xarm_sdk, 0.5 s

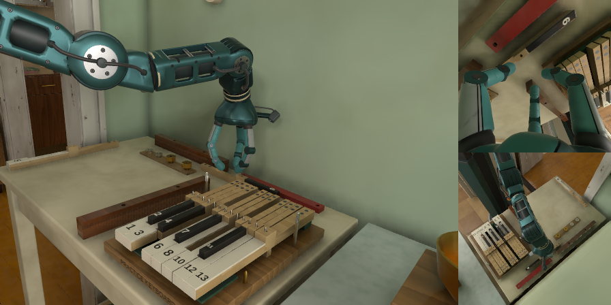R 426 -494 66, -20 3 -98, -95 24 20, 44, tips 0 -45 152, 20 11 152, -20 11 153. Base. Camera -321 -524 358, 94 5 -33, 7 -100 6
arm.set_servo_cartesian([426.4, -494.3, 65.9, 168.6, -1.2, -103.9])
arm.set_gripper_position(252)
arm.move_thumb(0.0, -45.3, 152.5)
arm.move_index(19.6, 11.3, 152.4)
arm.move_middle(-19.8, 11.4, 152.7)
base.move(0.0, 0.0, 0.0)

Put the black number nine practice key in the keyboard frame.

arm.set_servo_cartesian([480.2, -475.7, 70.2, 179.2, -0.7, -126.3])
arm.set_gripper_position(186)
arm.move_thumb(0.0, -28.1, 152.5)
arm.move_index(20.0, 11.1, 152.6)
arm.move_middle(-19.6, 11.7, 152.7)
base.move(-0.2, 0.0, 0.0)
